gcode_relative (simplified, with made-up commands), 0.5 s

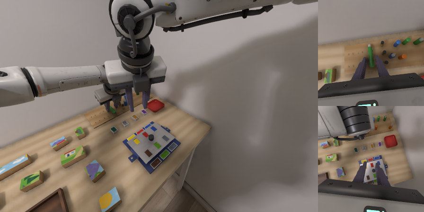R 469 -13 1032, 34 6 -94, 17 -99 0, 33. L 671 125 888, 42 27 -87, 54 -84 0, 34. Base. Head -12 38. Camera 155 -18 1270, 77 -16 -62, -21 -98 0

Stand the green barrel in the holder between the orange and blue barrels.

T2 G91 G1 X5.6 Y3.5 Z-11.9 A0.0 B0.0 C0.0 S14.8
